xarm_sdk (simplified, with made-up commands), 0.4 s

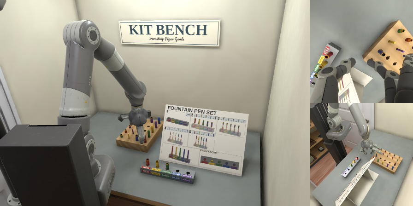R 463 -158 127, 6 1 -100, 95 29 6, 33, tips 0 -29 176, 30 122 159, 0 27 178, -30 124 158. Base. Camera -603 -365 875, 89 10 -45, 8 -100 -6
arm.set_servo_cartesian([463.4, -158.3, 126.6, 176.7, 0.3, 107.0])
arm.set_gripper_position(182)
arm.move_thumb(0.0, -28.9, 175.7)
arm.move_index(30.3, 122.0, 159.5)
arm.move_middle(0.0, 27.0, 178.1)
arm.move_ring(-30.3, 123.7, 157.5)
base.move(0.0, 0.0, 0.0)

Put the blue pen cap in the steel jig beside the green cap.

arm.set_servo_cartesian([533.7, -123.9, 123.8, 176.0, 0.1, 104.9])
arm.move_thumb(0.0, -28.7, 175.7)
arm.move_index(30.3, 125.5, 156.0)
arm.move_middle(0.0, 27.1, 178.0)
arm.move_ring(-30.3, 124.3, 156.9)
base.move(-0.1, 0.0, 0.0)
